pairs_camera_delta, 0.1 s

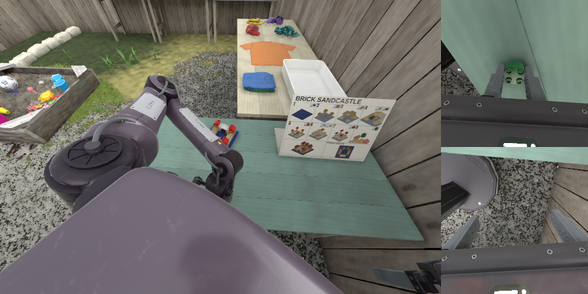R 373 243 288, 0 56 83, 100 -8 5, 110. L -4 230 613, 0 57 82, 51 -71 49, 30. Base. Head 39 55. Camera 661, 0 -57 -82

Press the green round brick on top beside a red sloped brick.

R: position x=+0 y=+0 z=+0 | L: position x=-1 y=-32 z=-11 rotation rx=+0.0 ry=+0.0 rz=+0.0 grip=-30 | base forward=+0 left=+0 turn_left=+0.0 | head pan=-0.1 tilt=+0.0
